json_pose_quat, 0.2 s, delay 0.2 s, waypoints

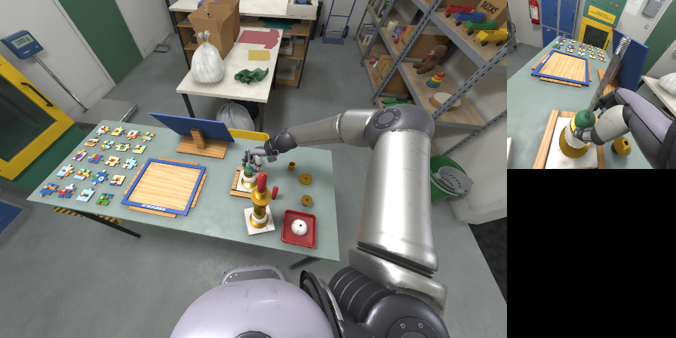R 493 -23 115, -37 32 -87, 67 74 -1, 20, tips 12 14 105, 12 58 105, 5 37 56, -8 36 49. Base. Head -5 57. Camera 121 -8 680, 55 -5 -84, -9 -100 0
{"arm": {"position": [0.493, -0.023, 0.115], "rotation": [0.238, -0.350, -0.902, -0.086], "gripper": 0.020, "thumb": [0.012, 0.014, 0.105], "index": [0.012, 0.058, 0.105], "middle": [0.005, 0.037, 0.056], "ring": [-0.008, 0.036, 0.049]}, "base": [0.000, 0.000, 0.000], "head": [-0.091, 0.987]}

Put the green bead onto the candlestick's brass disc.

{"arm": {"position": [0.493, -0.024, 0.116], "rotation": [0.240, -0.339, -0.906, -0.083], "gripper": 0.026, "thumb": [0.012, 0.010, 0.105], "index": [0.012, 0.062, 0.106], "middle": [0.005, 0.037, 0.057], "ring": [-0.008, 0.035, 0.050]}, "base": [0.001, 0.000, 0.001], "head": [-0.089, 0.985]}
